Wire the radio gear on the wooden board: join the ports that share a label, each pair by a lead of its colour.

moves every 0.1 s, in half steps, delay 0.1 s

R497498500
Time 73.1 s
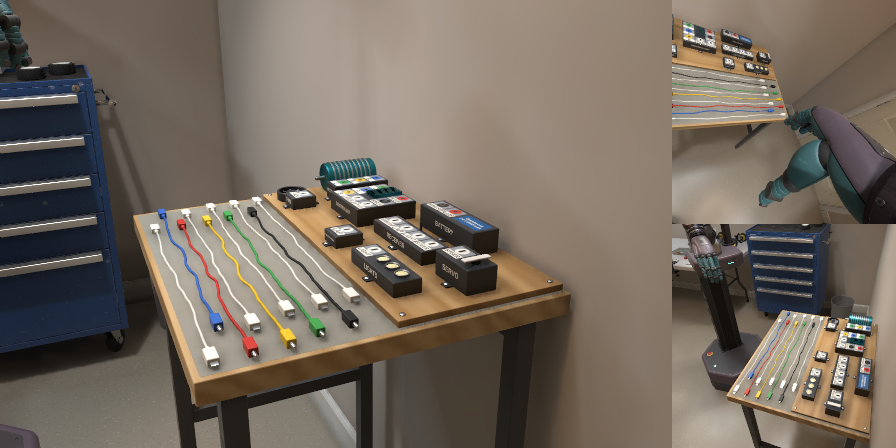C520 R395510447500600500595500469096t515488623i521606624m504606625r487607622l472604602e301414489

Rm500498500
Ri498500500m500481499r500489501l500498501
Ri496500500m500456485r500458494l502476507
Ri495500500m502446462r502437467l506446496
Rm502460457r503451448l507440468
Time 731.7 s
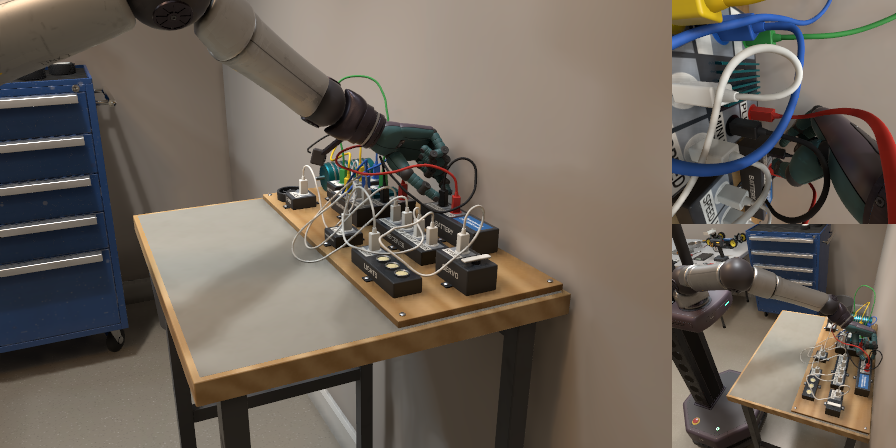C520 R542569495556567452567497575009t514530624i515565625m507544570r490541563l479539558e456490431

R504476494522500529500r500500502l500500502
R504472494526500532500m499500502
R506472496526500532500m499500502r500499501e502506460
R504472496526498530500m500500502r500499501
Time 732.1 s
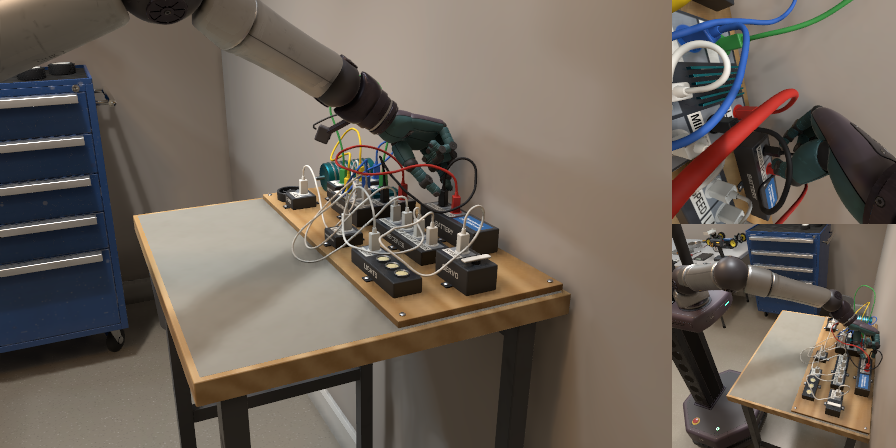C520 R542567495546579460567499574009t514530624i515564625m506543571r490541565l479539560e455488427

R504480498519498523500m500500502
hold
hold
hold
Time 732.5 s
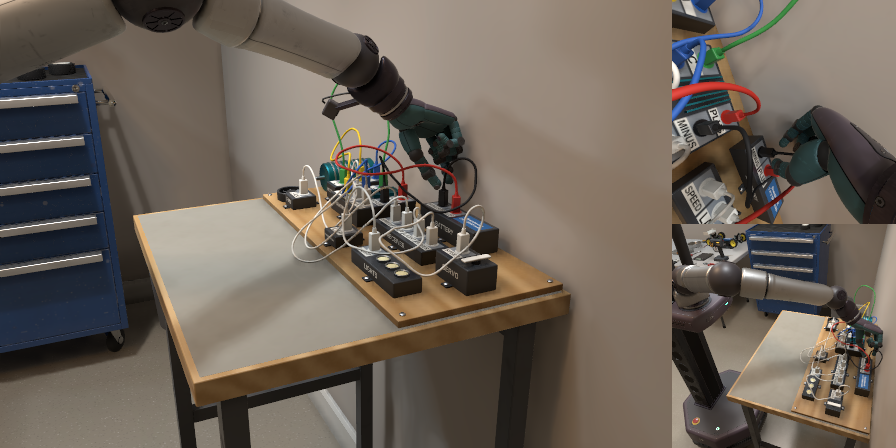C520 R542564495536588469566500575009t514530624i515564625m506543573r490540566l479539560e456490422

hold
hold
R494484498
R488468501
R478442501
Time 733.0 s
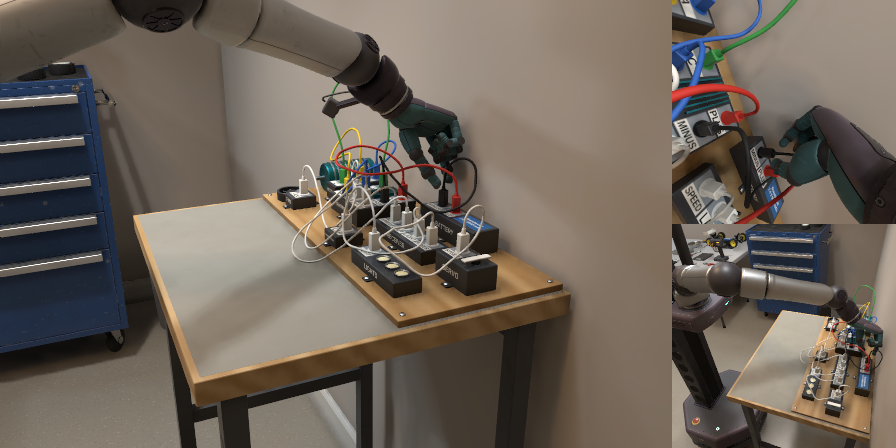C520 R542563495536588469566500575009t514530624i515564625m506543574r490540566l479539560e456490422

R468424498t501494500i500505500
R455404491502504502500
R439396484504508504500
R418402473506514508500
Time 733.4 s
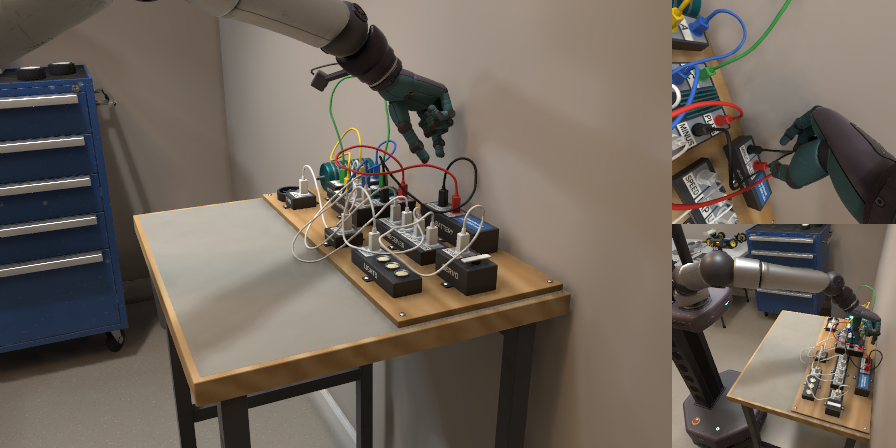C520 R536549494535589469568499574016t515525624i515569625m506543574r490540566l479539560e451479418

R401418462509516509500
R387438455509520511500e444424443
R381454451511522511500
R375466452513524513500
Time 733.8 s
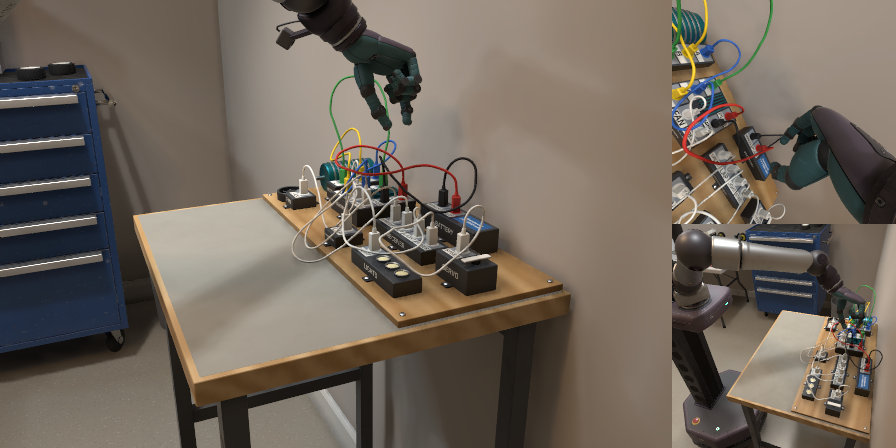C520 R521538489528591471574499568017t515524624i515569625m506543574r490540566l479539560e445469411

R373474452513526513500
R371480450515526513500
R371486450515526511500
R369490450515526511500
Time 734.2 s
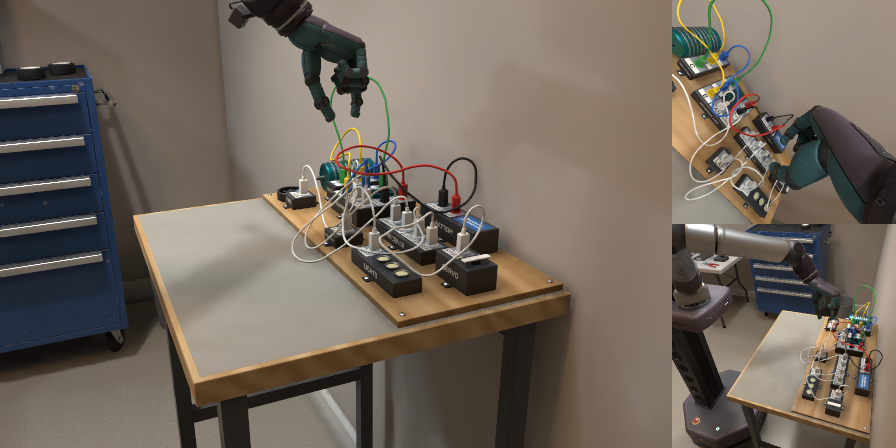C520 R500534482518595475582499557017t515524624i515569625m506543574r490540566l479539560e433457402

R369492452515526511500e411446459
R369494452513524509500
R373496454513520509500
R387498457510516507500
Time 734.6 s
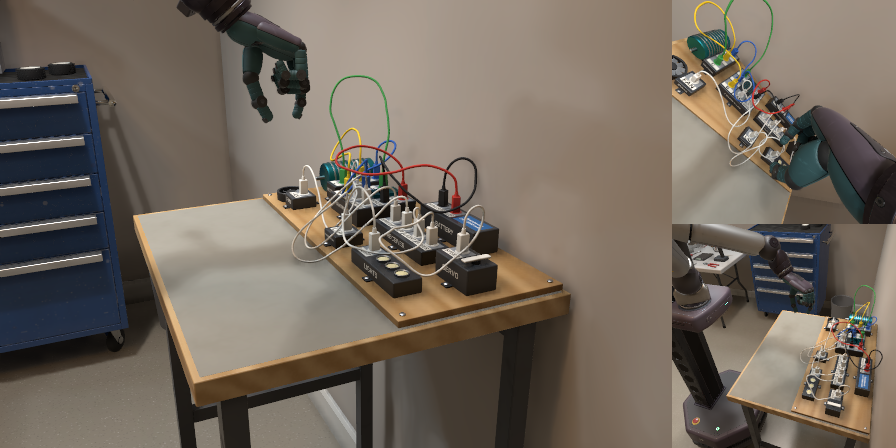C520 R479533474511597480589499545017t515524624i515569625m506543574r490540566l479539560e418447396

R406500466508512505500
R439500478504508504500
R467500488
hold
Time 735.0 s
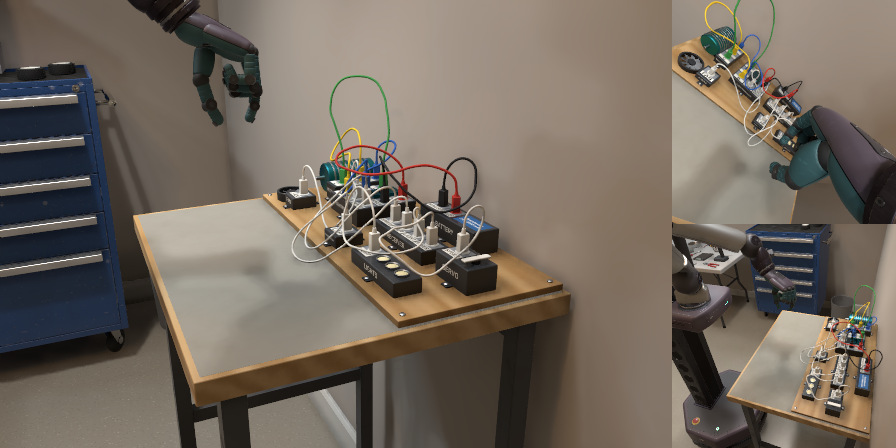C520 R465533469507598484592500539017t515524624i515569625m506543574r490540566l479539560e405442392

hold
hold
hold
hold
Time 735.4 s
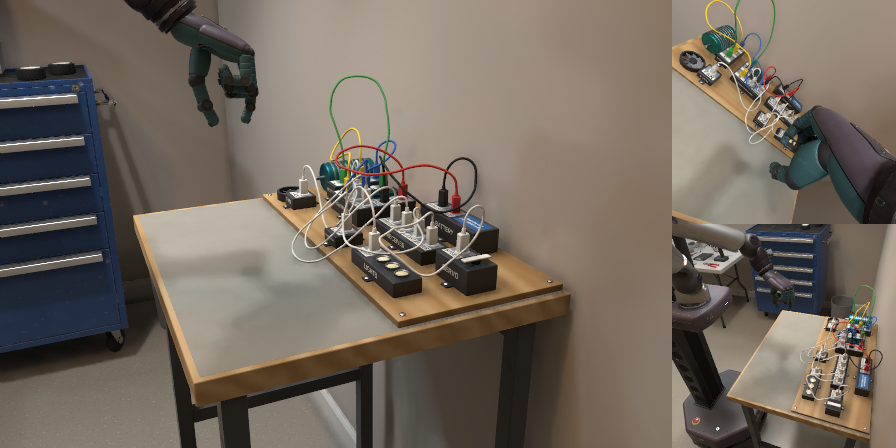C520 R464533469507598484592500539017t515524624i515569625m506543574r490540566l479539560e404442391

hold
hold
hold
hold
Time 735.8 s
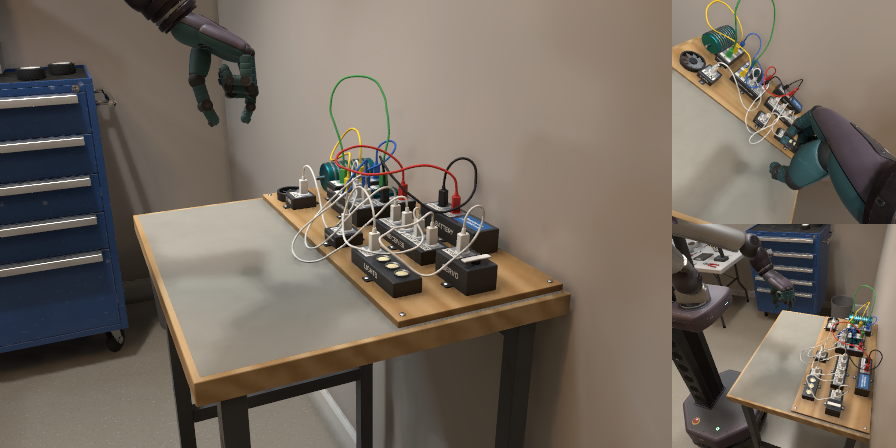C520 R464533469507598484592500539017t515524624i515569625m506543574r490540566l479539560e404442391

done
